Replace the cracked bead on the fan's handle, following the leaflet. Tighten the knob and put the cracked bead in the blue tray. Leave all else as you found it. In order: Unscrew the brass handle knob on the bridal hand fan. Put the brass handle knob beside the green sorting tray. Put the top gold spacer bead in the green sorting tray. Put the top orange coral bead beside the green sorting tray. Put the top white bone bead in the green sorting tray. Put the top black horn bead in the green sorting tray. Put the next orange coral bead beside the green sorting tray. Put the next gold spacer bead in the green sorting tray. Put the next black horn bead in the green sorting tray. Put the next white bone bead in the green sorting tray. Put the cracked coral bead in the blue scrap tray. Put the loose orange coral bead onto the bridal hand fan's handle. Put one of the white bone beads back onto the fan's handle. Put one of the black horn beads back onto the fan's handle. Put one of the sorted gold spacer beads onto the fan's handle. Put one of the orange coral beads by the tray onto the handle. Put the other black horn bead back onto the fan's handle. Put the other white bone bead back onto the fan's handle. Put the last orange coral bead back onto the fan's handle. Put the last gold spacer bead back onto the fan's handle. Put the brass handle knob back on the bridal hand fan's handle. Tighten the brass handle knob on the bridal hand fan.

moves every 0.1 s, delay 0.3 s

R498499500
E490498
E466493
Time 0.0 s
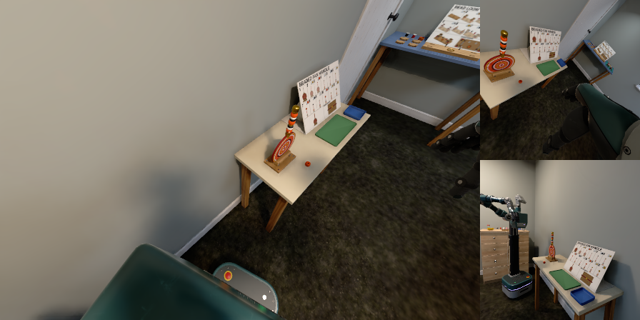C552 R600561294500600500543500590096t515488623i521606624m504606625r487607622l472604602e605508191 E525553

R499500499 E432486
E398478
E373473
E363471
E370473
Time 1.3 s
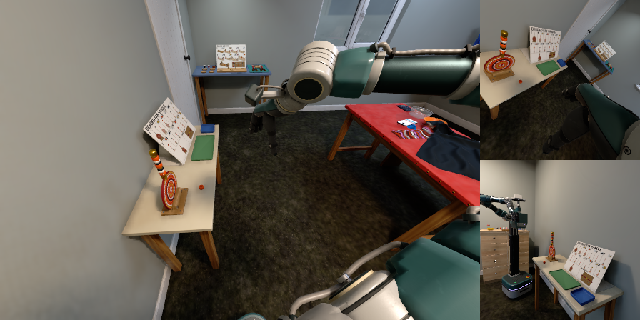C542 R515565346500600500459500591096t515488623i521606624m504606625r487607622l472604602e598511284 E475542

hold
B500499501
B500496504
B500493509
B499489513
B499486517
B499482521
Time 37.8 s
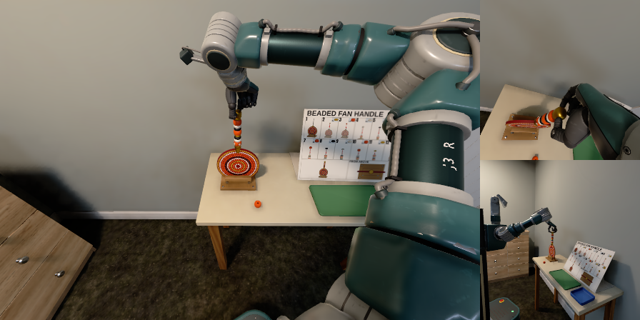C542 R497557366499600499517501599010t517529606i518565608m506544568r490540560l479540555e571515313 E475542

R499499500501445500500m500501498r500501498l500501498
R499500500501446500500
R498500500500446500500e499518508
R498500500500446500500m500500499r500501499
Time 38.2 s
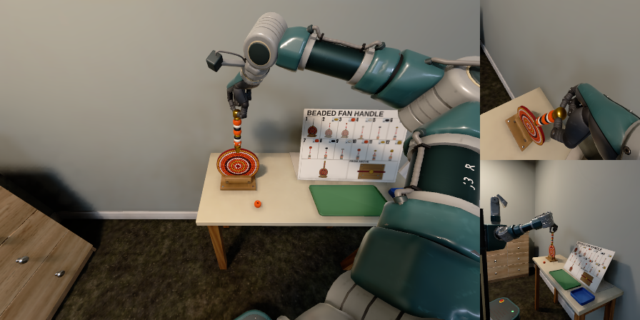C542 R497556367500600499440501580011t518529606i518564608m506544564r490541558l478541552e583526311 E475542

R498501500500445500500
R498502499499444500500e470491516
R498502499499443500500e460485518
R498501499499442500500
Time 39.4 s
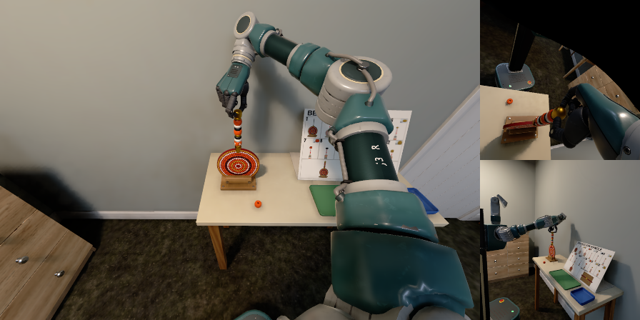C542 R496556367498600500454499411011t519529606i518564608m506545563r490542556l478541551e549526326 E475542

hold
hold
hold
R499500498500501498500t498504498i501494498
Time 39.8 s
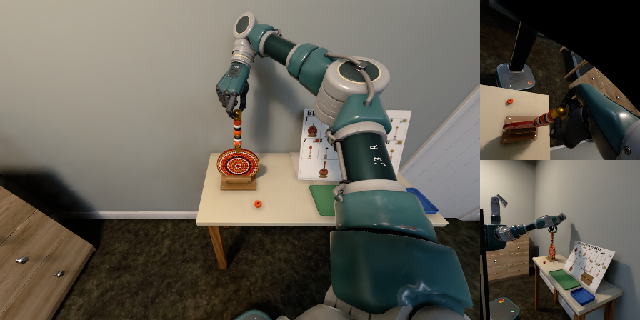C542 R496556367497600500454499411011t519529606i518565608m506545563r490543556l478541551e549526326 E475542

R499501498500505497500t499501500i500499500
R499501499500524498500t500499500i500501500
R499501499500545499500t500498500i500502500
R501499498500557500500t500497500i500502500
R501498497500560500500t500497500i500502500
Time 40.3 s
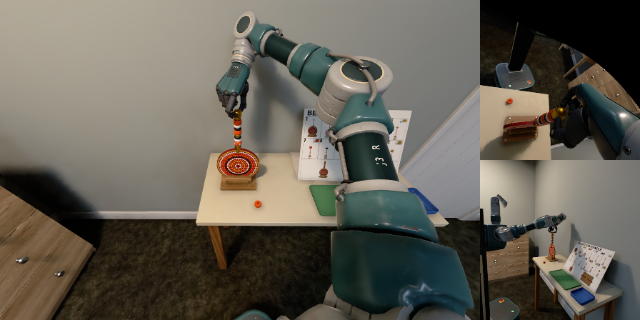C542 R496556367499600500443500418012t519529606i518565608m506545563r490543556l478541551e553526325 E475542

R500498497500560500500t500496500i499503500
R500498498500559500500t499498500m500499502r500499502l500500502
R500499498500557501500m500499506r500498504
R500499498500554501500t499500500m500498507r500499503l501498505
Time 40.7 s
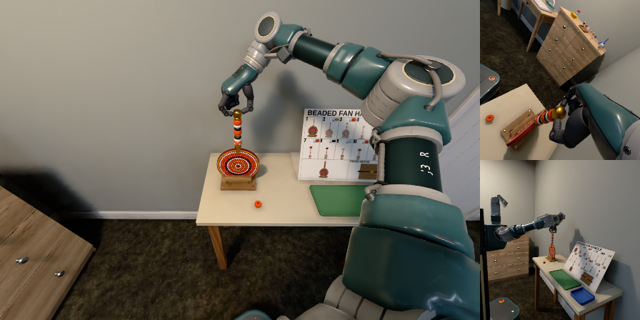C542 R497556367501600500401501484017t519525606i517568608m506545563r490543556l478541551e574524316 E475542

R500499497501551500500m500499507r500499506l501499503
R499498497501550500500m500500505l500499502
R499499497501550500500m500501504r500499505l500500502
R499499498500551500500
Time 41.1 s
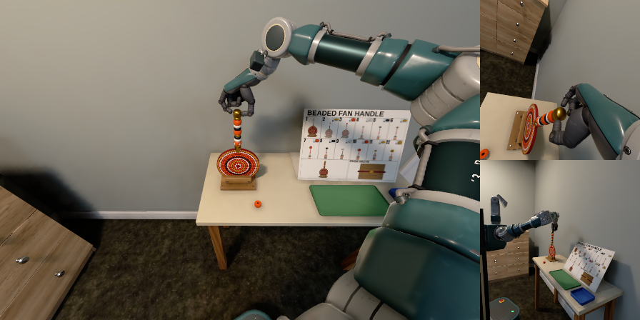C542 R497557367500600499418501557018t518524606i517570608m506543570r490541560l478540555e583517306 E475542

R500500498500552499500r500500502e468464492
R500499498500555499500l501500502e465479505
R501499499500558499500e463496520
R500499499500560499500e460508530
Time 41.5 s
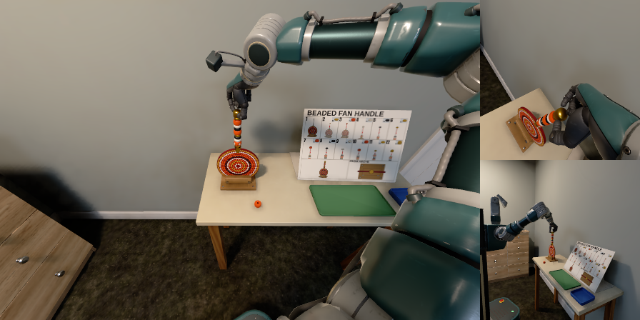C542 R497556366499600499475501597018t517524606i517570608m506543574r490540565l478540557e575502300 E475542

R500500499500560498500l500499501e453506527
R499500498499558498500e453511526
R498499497499555499500e461530534
R500500497499538499500e477534530
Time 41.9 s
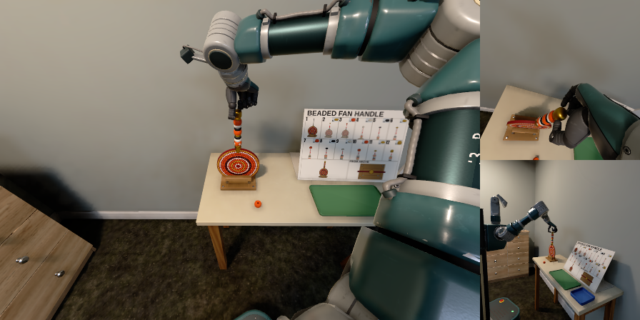C542 R497556366498600500554501584018t517524606i517570608m506544574r490540566l479540559e560502309 E475542

R502502498499518499500
hold
hold
hold
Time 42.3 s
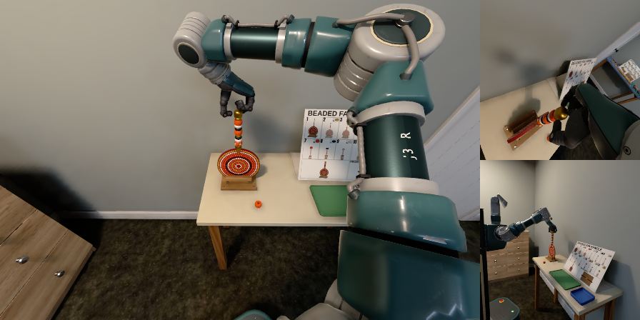C542 R498557366499600500589501545018t517524606i517570608m506544574r490540566l478539560e550511318 E475542

hold
R499500499500499499500t500504500i501495500
Rt500505500
R499499498500499500500i501495500
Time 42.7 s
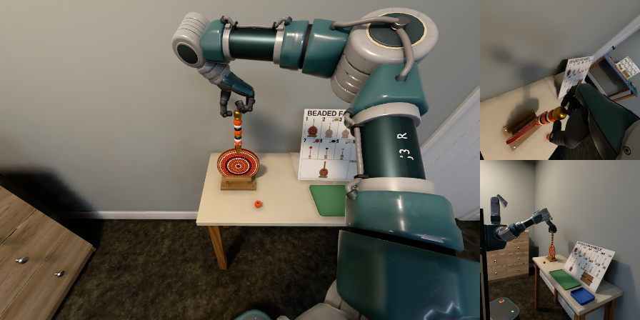C542 R497557366499600500589501545018t517524606i517570608m506544574r490540566l478539560e549511319 E475542

Ri500500499
Rt500502500
Rt499498500i500497499
Rt500501499i501493498m500500498r500500498l501500498
